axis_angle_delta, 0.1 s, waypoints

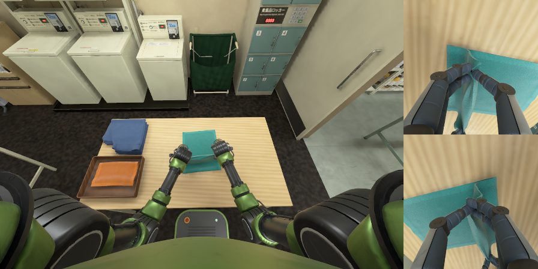R 517 -103 895, -1 0 -100, -100 7 1, 0, tips 0 -3 144, 12 1 145, -12 9 146. L 486 107 887, 0 -1 -100, 98 19 0, 0, tips 0 10 146, 12 -5 147, -12 -6 147. Base. Head 0 57. Camera 124 0 1781, 53 0 -85, 0 -100 0

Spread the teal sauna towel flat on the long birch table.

right position: 3.5 0.3 -3.4; rotation: -0.04 -0.86 -0.52 1.0; thumb: 0.0 1.9 -1.1; index: 0.0 -1.2 -0.7; middle: 0.0 -1.6 -0.7
left position: 3.1 0.3 -3.0; rotation: 0.18 -0.88 -0.43 0.6; thumb: 0.0 -2.4 -1.3; index: 0.0 1.7 -0.8; middle: 0.0 1.7 -0.9
base: 0.0 -0.1 0.0
head: 0.2 0.0
